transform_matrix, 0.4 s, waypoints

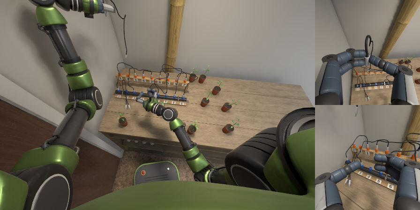R 569 10 1096, 95 24 -17, 25 -97 0, 27, tips 0 -23 129, 12 22 131, -12 21 131. L 748 129 1474, 83 -31 -46, -37 -93 -6, 5, tips 0 11 128, 12 -11 130, -12 -12 130. Base. Camera 101 -8 1709, 50 -7 -86, -13 -99 0
right matrix: 0.164 0.249 0.955 0.569 0.046 -0.968 0.245 0.010 0.985 0.004 -0.170 1.096; gripper: 0.027; thumb: 0.000 -0.023 0.129; index: 0.012 0.022 0.131; middle: -0.012 0.021 0.131
left matrix: 0.407 -0.375 0.833 0.748 -0.223 -0.925 -0.307 0.129 0.886 -0.061 -0.460 1.474; gripper: 0.005; thumb: 0.000 0.011 0.128; index: 0.012 -0.011 0.130; middle: -0.012 -0.012 0.130
base: 0.000 0.000 0.000

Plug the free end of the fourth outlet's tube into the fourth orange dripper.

left matrix: 0.366 -0.516 0.775 0.757 -0.294 -0.854 -0.429 0.105 0.883 -0.070 -0.464 1.472; gripper: 0.000; thumb: 0.000 0.002 0.123; index: 0.012 -0.003 0.126; middle: -0.012 -0.004 0.126
base: 0.000 0.000 -0.001
